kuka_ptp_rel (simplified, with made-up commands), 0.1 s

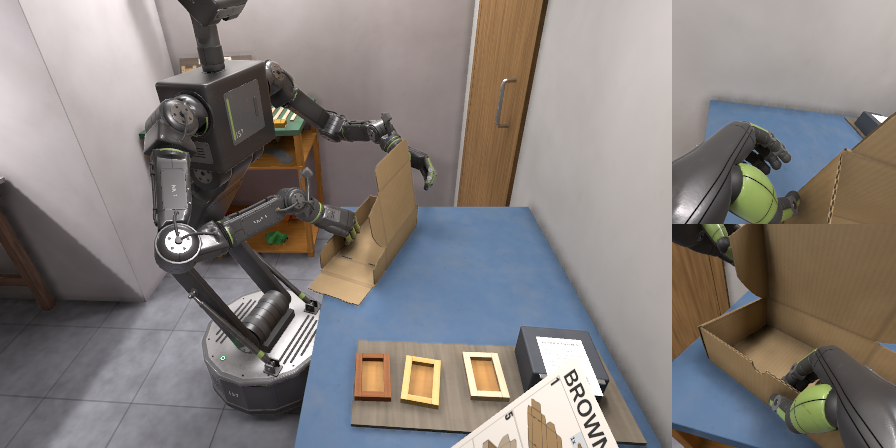R joints 35 46 -65 120 28 -47 72, 401 -39 39, -7 51 -86, 98 20 4, 0, tips 23 47 122, 20 58 125, 5 55 124, -13 50 120, -28 54 109. L joints 28 38 -34 105 39 -42 78, 563 117 138, 26 -79 -56, -95 -30 -1, 34, tips 14 -26 123, 21 -75 125, 4 -75 125, -13 -76 122, -27 -78 109. Torso joints 426. Base. Camera 801 -939 694, -36 76 -54, 92 39 -6

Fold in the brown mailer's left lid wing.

L: PTP_REL {A1 2.57, A2 0.29, A3 -2.48, A4 -2.71, A5 7.10, A6 1.85, A7 -6.45}
L: GRIP(33.8)
L: SET_thumb({thumb_x 0.1, thumb_y -5.5, thumb_z -0.5})
L: SET_index({index_x 0.0, index_y 3.0, index_z 0.0})
L: SET_middle({middle_x 0.0, middle_y 1.0, middle_z 0.0})
